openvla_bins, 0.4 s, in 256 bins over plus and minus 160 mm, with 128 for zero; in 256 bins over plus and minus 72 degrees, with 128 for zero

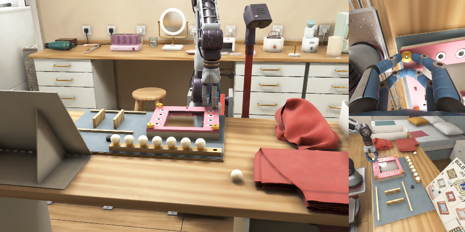R 144 -48 1320, 2 93 37, -25 36 -90, 18, tips 18 -17 146, 18 17 146, -18 6 142, -18 -6 142. Base. Camera 1314, -2 -93 -37

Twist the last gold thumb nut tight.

136 125 136 129 210 160 7 128 128 128 128 128 128 128 128 128 128 128 128 128 128 128
